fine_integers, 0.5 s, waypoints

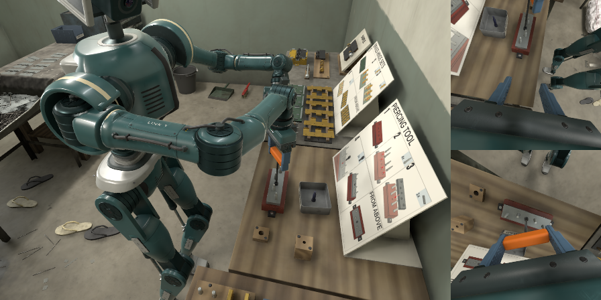R 451 36 975, 1 -2 -100, -53 85 -2, 79. L 419 261 965, 1 -57 -82, -100 0 -1, 58. Base. Camera 498 -650 1548, -23 75 -62, 97 25 -6
45132,3569,97472,-8629,30165,-303,7923,41882,26071,96550,18711,-18833,5956,5787,0,0,0

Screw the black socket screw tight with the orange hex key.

45150,3599,96720,-13453,28413,-268,6533,41893,26068,96570,18710,-18827,5965,5787,-39,-15,2
